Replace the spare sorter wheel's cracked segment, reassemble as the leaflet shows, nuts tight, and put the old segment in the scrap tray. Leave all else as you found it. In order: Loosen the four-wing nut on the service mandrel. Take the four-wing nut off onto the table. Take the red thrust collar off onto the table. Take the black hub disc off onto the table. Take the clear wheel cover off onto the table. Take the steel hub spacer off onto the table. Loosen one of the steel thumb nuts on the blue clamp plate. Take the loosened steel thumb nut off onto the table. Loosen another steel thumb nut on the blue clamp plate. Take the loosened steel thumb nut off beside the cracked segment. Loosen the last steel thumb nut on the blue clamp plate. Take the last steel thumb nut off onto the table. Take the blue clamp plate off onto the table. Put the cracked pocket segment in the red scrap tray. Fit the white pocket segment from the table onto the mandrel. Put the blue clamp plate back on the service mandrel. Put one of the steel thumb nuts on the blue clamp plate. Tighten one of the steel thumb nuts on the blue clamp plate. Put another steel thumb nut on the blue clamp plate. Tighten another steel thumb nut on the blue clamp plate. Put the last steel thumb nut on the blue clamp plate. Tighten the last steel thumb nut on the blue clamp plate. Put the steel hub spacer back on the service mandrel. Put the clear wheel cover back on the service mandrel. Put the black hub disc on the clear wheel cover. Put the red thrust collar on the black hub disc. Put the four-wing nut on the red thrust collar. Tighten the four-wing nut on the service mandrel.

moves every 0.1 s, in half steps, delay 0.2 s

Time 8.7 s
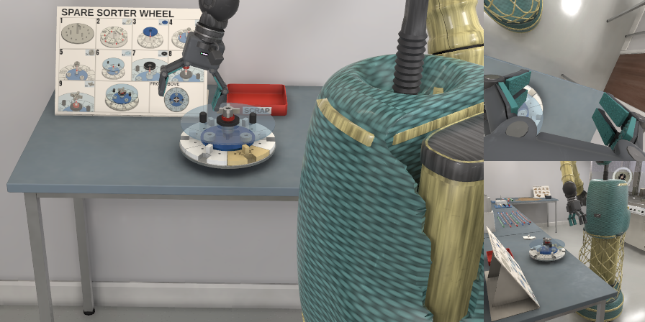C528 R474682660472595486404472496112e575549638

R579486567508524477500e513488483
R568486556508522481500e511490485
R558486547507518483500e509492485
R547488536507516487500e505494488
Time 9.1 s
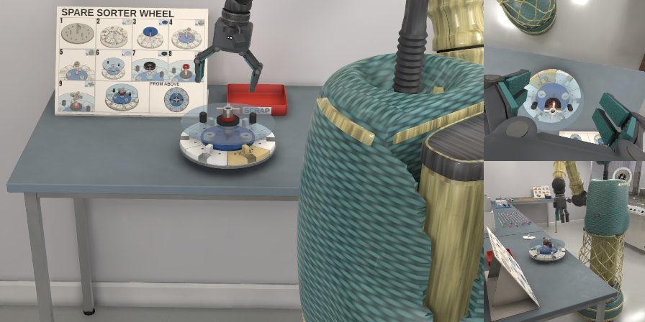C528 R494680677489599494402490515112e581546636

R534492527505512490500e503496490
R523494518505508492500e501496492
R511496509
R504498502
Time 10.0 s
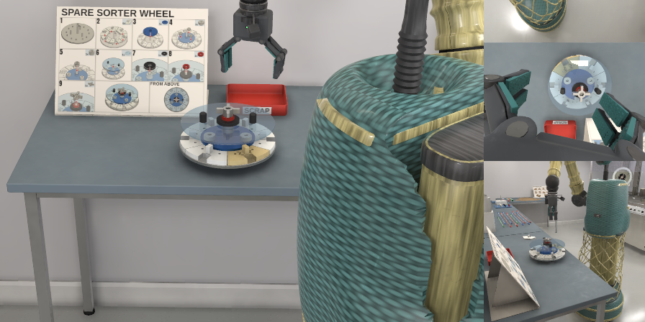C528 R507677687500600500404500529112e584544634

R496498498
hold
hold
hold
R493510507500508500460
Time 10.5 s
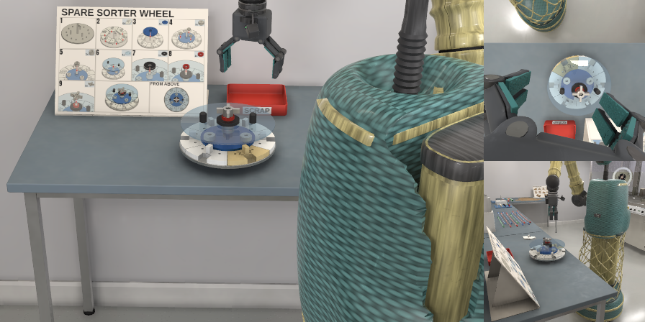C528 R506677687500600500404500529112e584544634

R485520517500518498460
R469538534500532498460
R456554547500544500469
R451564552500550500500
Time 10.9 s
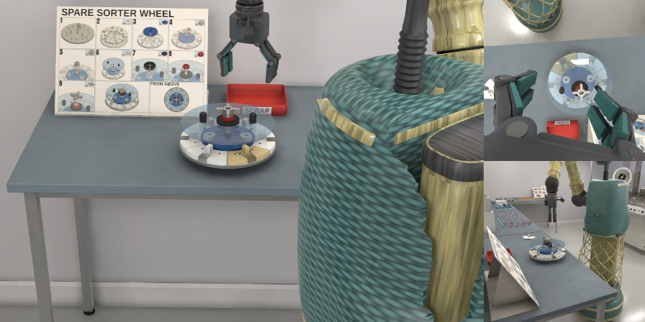C528 R504680689501600500407500537086e580546634

R454564548500548500500
R467554533502532500500e442538525
R483544517502516502500e468526519
R496528506502506502500e483514511
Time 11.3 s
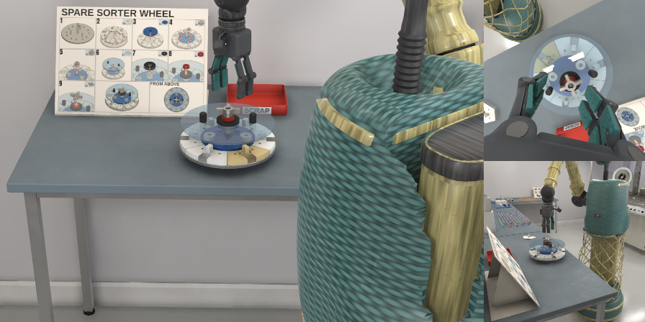C528 R494693700501600499426502567067e561554639

R498514500
R498504498
R500502498
R502500500
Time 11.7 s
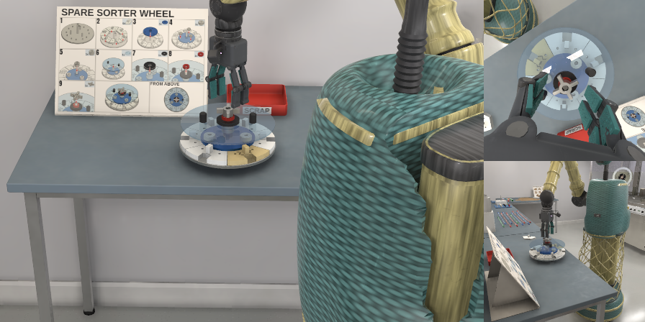C528 R493698701500600500429500570067e556558642

R502500500
hold
hold
R500508502
R500520504500502500500
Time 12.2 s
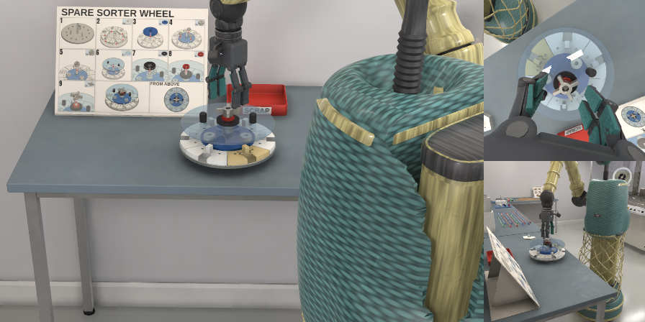C528 R493699701500600500428500570067e556558642

R500528506
R500530504
R500526500
R500522498
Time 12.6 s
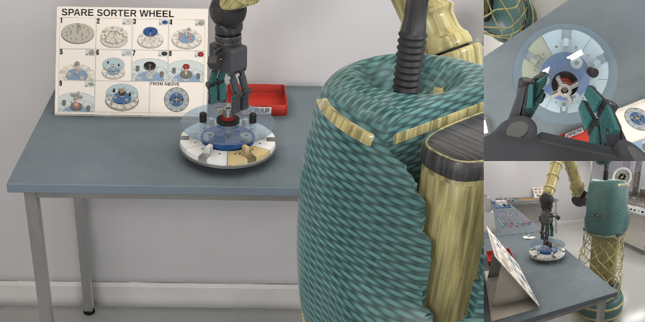C528 R493703702500600500429500571067e554560644

R500512500
hold
hold
R500498498500500500460
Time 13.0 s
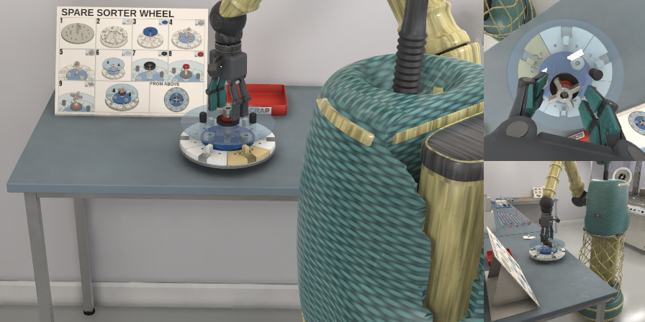C528 R493707702500600500429500571067e552562646

R500500498500500500460
R500500500500500500460
R500500500500500500460
R500500500500500500490
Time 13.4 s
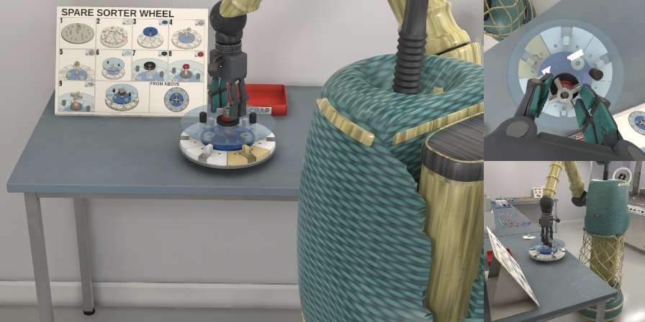C528 R493707702500600500429500571046e552562646

R500500500500500500490
R500500500500500500490
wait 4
R500500500500476500500
R500500500500450500500
R502500500498422500500e552508548
R502500498498400500500
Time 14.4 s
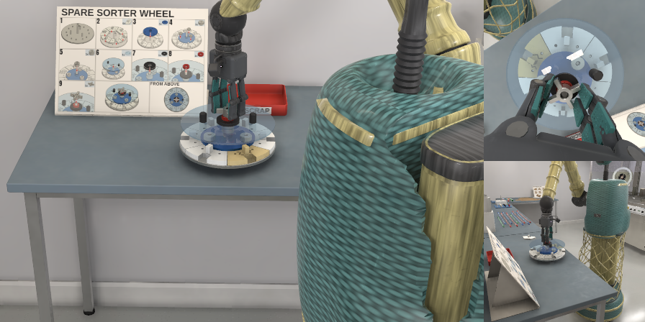C528 R493707702500600500425500566045e553562647

R502500500498390500500
R502500498496388500500e572528570
R502500498496386500500
R502500500496388500500
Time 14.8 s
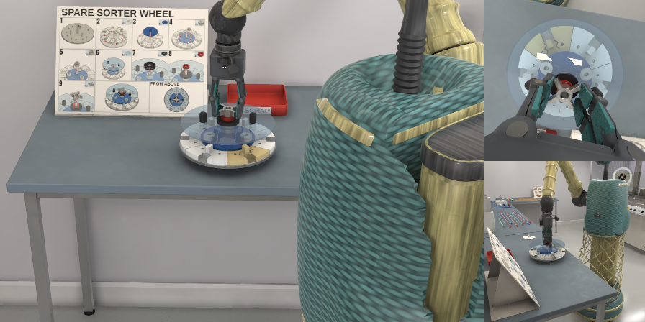C528 R493707702500600501400500503045e564564657

R502500500496388498500e566544570
R502500500494388498500
R502500500494390498500
R502500500496390498500e551552558
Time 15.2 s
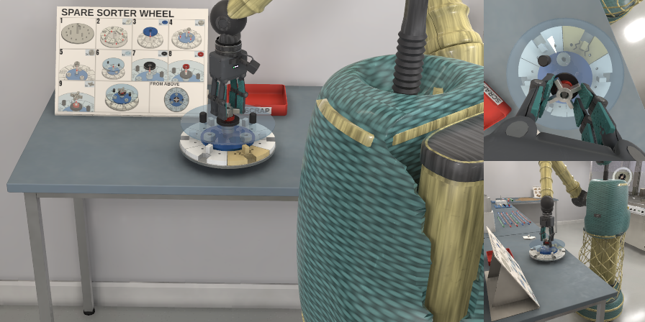C528 R493707702500600502431501427045e578571670

R502500500496388498500
R502500500496388496500e544556550
R502500500496388496500
R502500500496388496500
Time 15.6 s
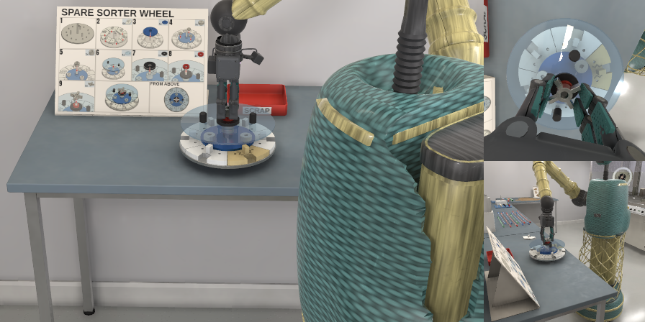C528 R493707702499600501507501400045e590581682

R502500502496390496500e529552539
R502500502496390496500
R502500502496392496500
R502500502496392496500e518546528
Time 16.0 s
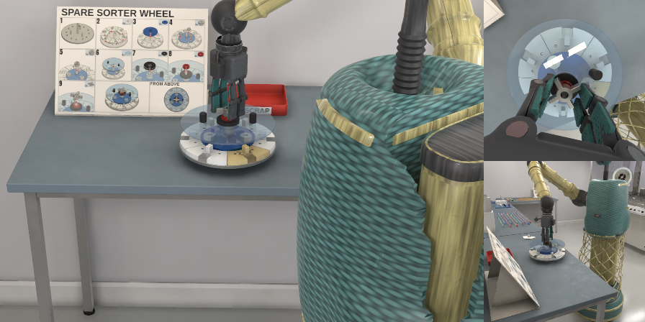C528 R493707702499600501579502439045e598591690

R500500502498394496500
R500500502498394496500e510540521
R500500502498394496500
R500500502498396496500e507534517
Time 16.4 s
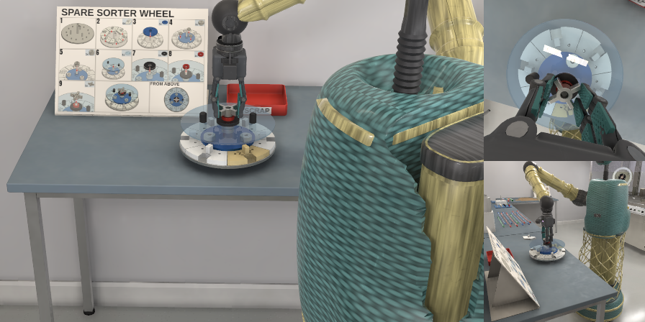C528 R493707702498600500599502515045e603600696

R500500502500410496500
R500500502500430496500
R500500502500456496500e496514506
hold
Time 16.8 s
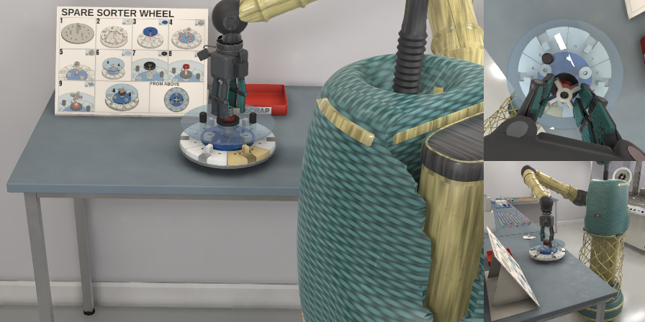C528 R493707702498600500563501578045e606608699

hold
R500500500500500496522
hold
hold
hold
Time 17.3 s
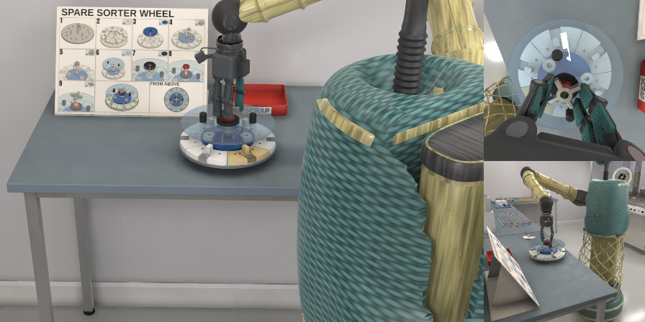C528 R493707702499600499546501589045e607610700

hold
hold
R498500500
hold
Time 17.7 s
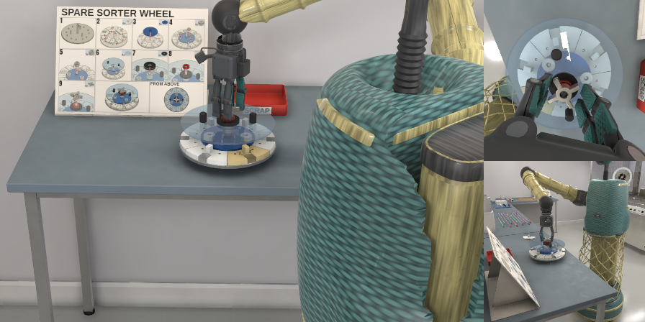C528 R493707702499600499546501589064e607610700

R496500498
R498500498500518500500
R500500498500542500500
R502498498502568500500e495480492
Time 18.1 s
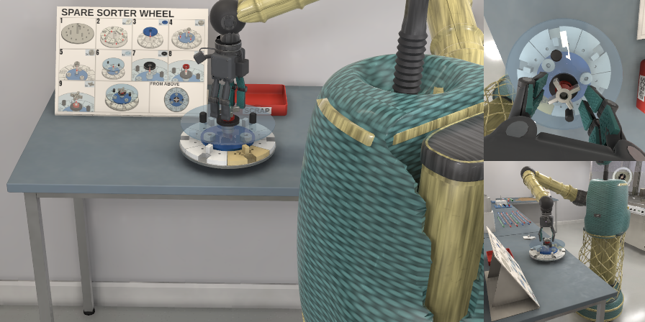C528 R493707702500600500547500588068e606609700

R502498498502588500500
R500500498500600500500e487470485
R500500498500606500500
R502498500500610498500e484464481
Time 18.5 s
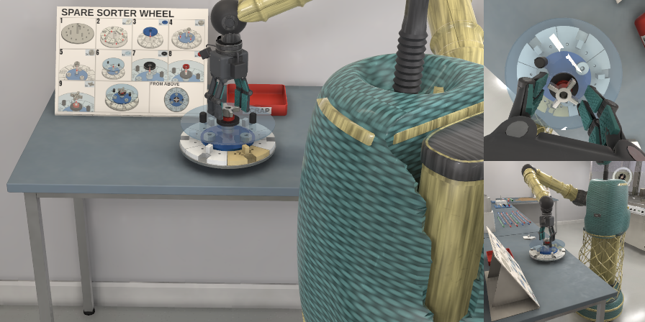C528 R493707702500600500586500550068e604605698

R500496500502608498500
R500500500502608500500e478462478
R498500498502608500500
R500498498500610500500e474458472
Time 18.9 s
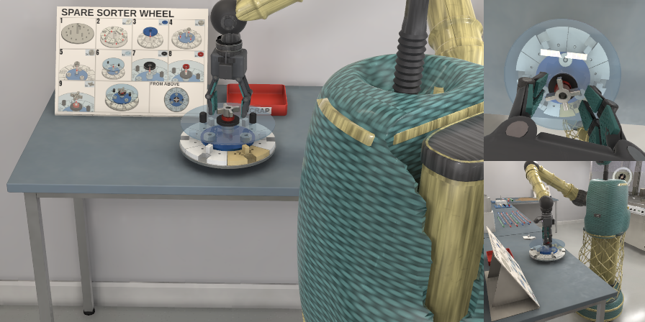C528 R493707702500600500596500472068e600597694

R500498500500610500500
R500498500502612498500e467456465
R498498498502614498500
R498498498502614500500
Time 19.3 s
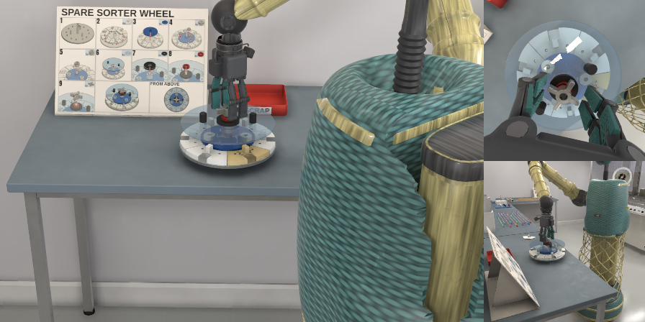C528 R493707702500600499544499410068e595588688

R500498500502614500500e456454454
R500500500500614500500
R500500500500614500500
R500500500502612498500e443458443
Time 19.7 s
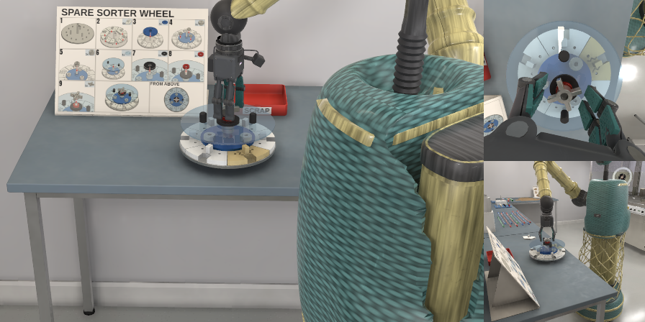C528 R493707702500600500460500408068e586578678

R498498498502614498500
R498498498502614500500
R500498500502614500500e437470439
R500498500500606500500
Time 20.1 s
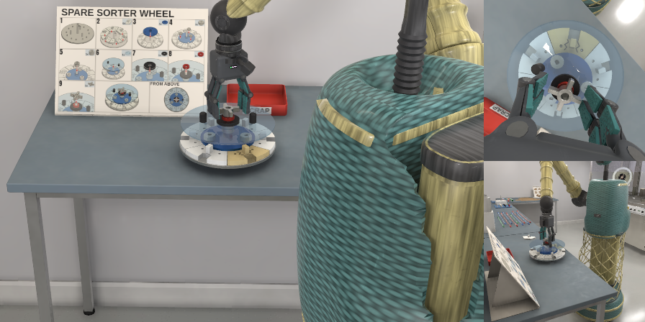C528 R493707702500600500405500470068e574569666

R500498500500586500500
R500500500500558498460
R500500498500528498460
R500500500500508500460
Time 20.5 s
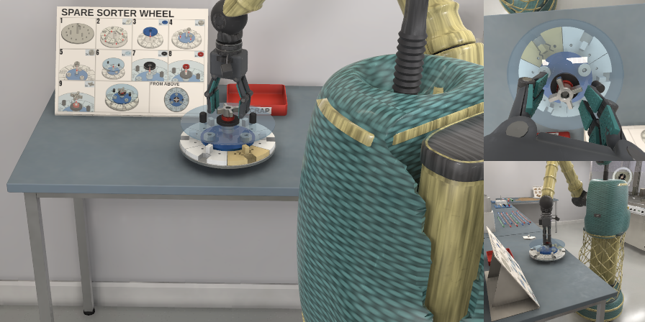C528 R493707702500600500408500540068e562563654

R502500498500500500490
R502500498500492500490
R502500498500470500490
R502500498500442500500e537510535
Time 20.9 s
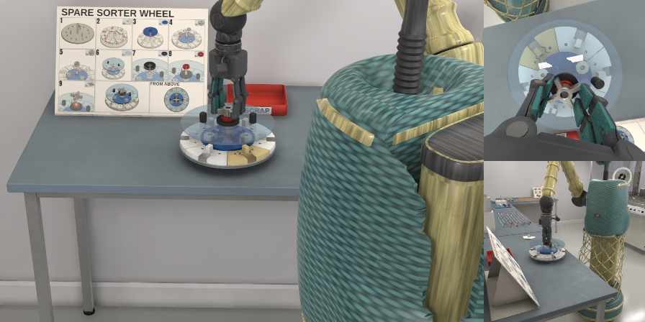C528 R493706702500600500411500546046e559563652

R502500498500414500500
R502500498498394500500
R502500498498384500500e571532568
R502500498498382500500
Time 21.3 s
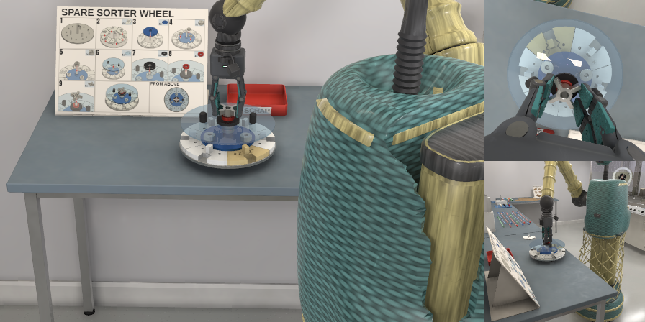C528 R493706702500600500400500500046e565565658

R504500498496384500500
R504502498496384500500e565548568
R504502498496382500500
R504502498496384498500e557556561
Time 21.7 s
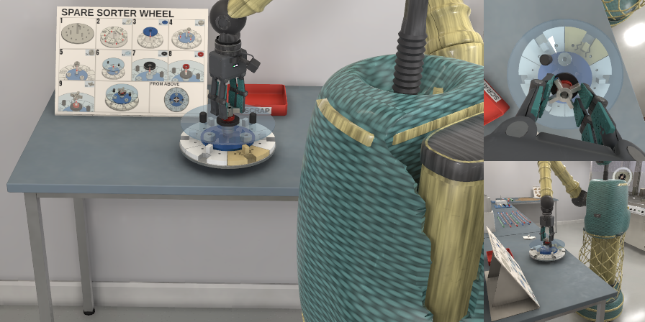C528 R493706702500600501435501424046e578571670

R504500498496382498500
R504500500496382498500
R504500500496384498500e542558548
R504500500496384498500
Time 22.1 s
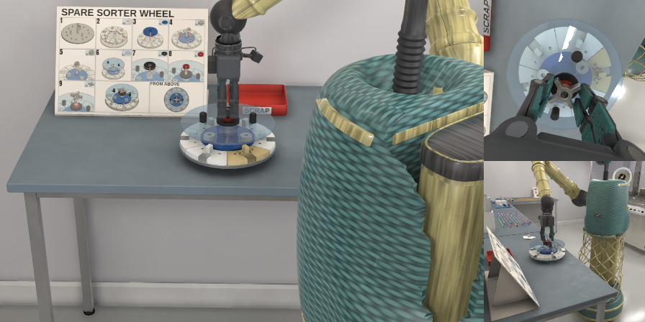C528 R493706702499600501515501401046e590581682

R504500500496386498500e533554539
R504502500496388496500
R504502500496390496500e524548530
R504502500496390496500
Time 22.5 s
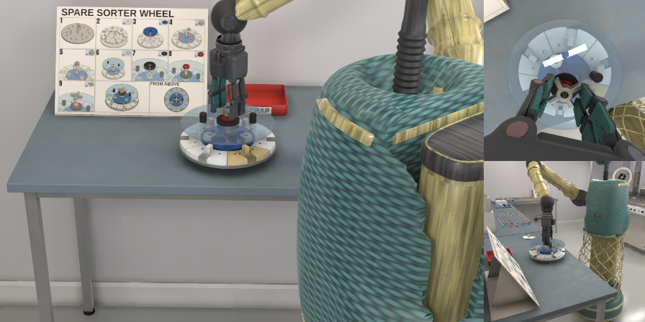C528 R493706702499600501584501445046e598592690

R504502500496390496500e518546526
R504502500498390496500
R502502500498390496500e510540521
R502502500498392496500
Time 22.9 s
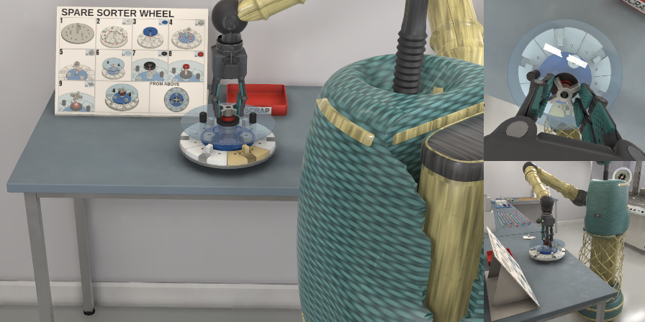C528 R493706702498600501597501523046e603601696

R502502500498408496500e505532514
R500502500500426496500
R500502500500454496500
R500502500500480496500
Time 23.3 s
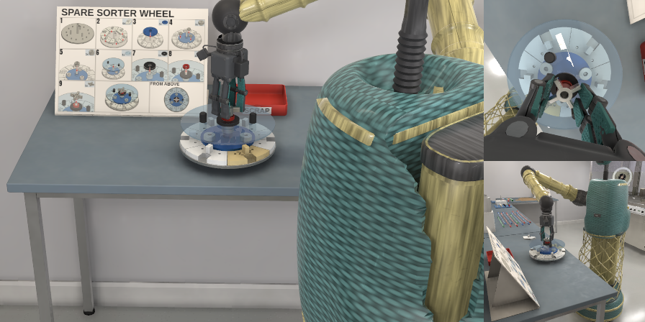C528 R493706702498600500558501581046e607608699

hold
hold
R500502500500500496522
hold
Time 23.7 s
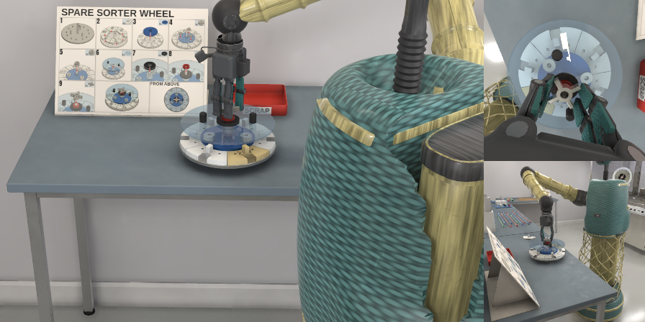C528 R493706702498600500546501589046e607609700

hold
R500498500
R502498500500506498500
R502498500500528500500
